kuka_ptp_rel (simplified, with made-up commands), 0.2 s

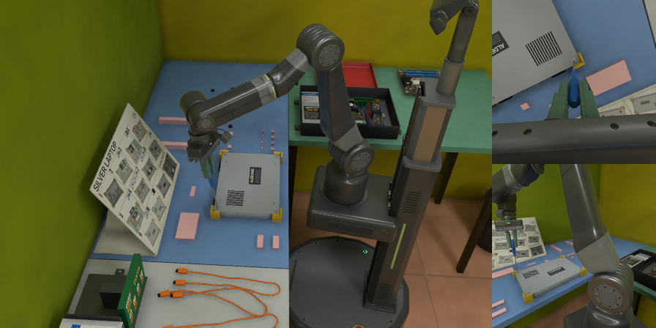R joints -37 28 76 7 81 46, 466 254 170, -14 4 -99, 19 98 1, 13. Torso joints 373. Base. Camera 95 1314 1151, 18 -74 -65, -97 -24 0

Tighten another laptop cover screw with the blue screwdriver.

PTP_REL {A1 0.08, A2 -0.02, A3 0.04, A4 0.08, A5 -0.01, A6 22.43}
GRIP(4.5)
